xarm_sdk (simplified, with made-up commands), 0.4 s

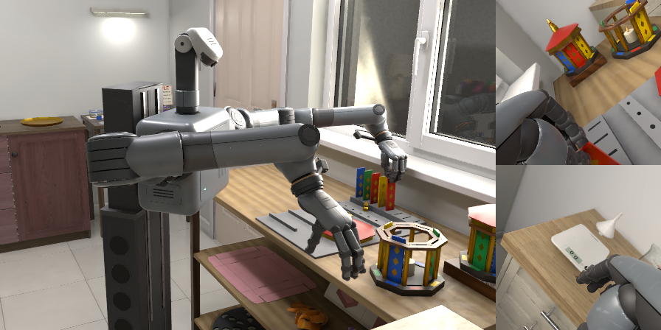R 501 -327 226, 0 0 -100, 85 -53 0, 96, tips 17 -13 122, 29 106 123, 6 107 125, -18 107 121. L 590 550 146, 8 -7 -99, -71 69 -11, 0, tips 16 -38 123, 24 -53 124, 6 -53 125, -13 -41 64. Base. Camera 601 -1248 665, -28 92 -27, 96 29 2
right.set_servo_cartesian([500.5, -327.5, 226.4, 179.9, -0.2, 58.2])
right.set_gripper_position(850)
right.move_thumb(16.9, -12.7, 121.9)
right.move_index(29.1, 106.0, 123.5)
right.move_middle(5.6, 107.0, 124.6)
right.move_ring(-18.0, 106.8, 121.1)
left.set_servo_cartesian([590.4, 550.4, 146.3, -173.6, 0.3, -134.0])
left.set_gripper_position(0)
left.move_thumb(16.5, -38.4, 122.8)
left.move_index(24.1, -53.3, 123.7)
left.move_middle(5.6, -52.8, 124.6)
left.move_ring(-13.2, -40.6, 63.9)
base.move(0.0, 0.0, 0.0)

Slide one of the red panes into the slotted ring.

right.set_servo_cartesian([500.1, -327.8, 226.6, 179.9, -0.3, 58.2])
left.set_servo_cartesian([588.0, 552.7, 177.5, -173.5, 0.3, -134.0])
left.set_gripper_position(5)
left.move_thumb(20.8, -65.8, 109.2)
left.move_index(23.1, -40.6, 117.9)
left.move_middle(5.6, -38.1, 116.4)
left.move_ring(-13.2, -40.7, 59.0)
